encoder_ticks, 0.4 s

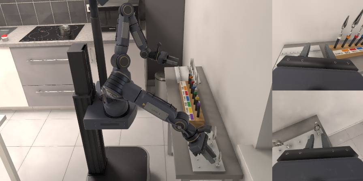R joints 68 34 40 86 -51 20 11, 537 -584 54, 63 -22 -75, -33 -94 -1, 25. L joints 33 10 13 146 -35 -52 172, 444 222 144, 95 -24 -22, -25 -97 0, 50. Torso joints 518. Base. Camera 288 -1411 916, -7 85 -52, 100 5 -5
2820,2437,2505,3024,1463,2278,2169,25,2421,2161,2199,3714,1648,1457,4002,50,518,0,0,2048

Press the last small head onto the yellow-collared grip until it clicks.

2817,2450,2500,3010,1459,2277,2164,25,2421,2161,2198,3715,1648,1456,4001,50,518,0,0,2048
